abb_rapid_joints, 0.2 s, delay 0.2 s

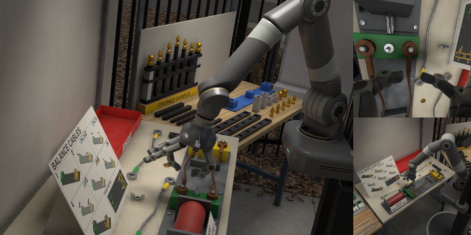R joints -35 21 -7 122 -15 33 32, 498 209 945, 18 -2 -98, 98 -10 18, 34, tips 0 -30 158, 30 125 157, 0 27 160, -30 125 157. Torso joints 776. Camera 548 1756 1751, 0 -93 -38, -99 -5 13
MoveAbsJ [-35.3,21.4,-7.3,122.0,-15.0,33.0,31.8], vmax, fine, tool0;
g_MoveTo 34.0;
Set_thumb [0.0,-29.9,157.6];
Set_index [30.3,124.8,156.9];
Set_middle [0.0,27.4,160.1];
Set_ring [-30.3,124.6,157.1];
Set_torso [776.4];

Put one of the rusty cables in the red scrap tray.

MoveAbsJ [-35.2,22.8,-7.2,122.5,-14.4,30.8,32.7], vmax, fine, tool0;
g_MoveTo 23.7;
Set_thumb [0.0,-24.8,157.6];
Set_index [30.3,124.2,157.0];
Set_middle [0.0,22.4,160.1];
Set_ring [-30.3,124.5,157.2];
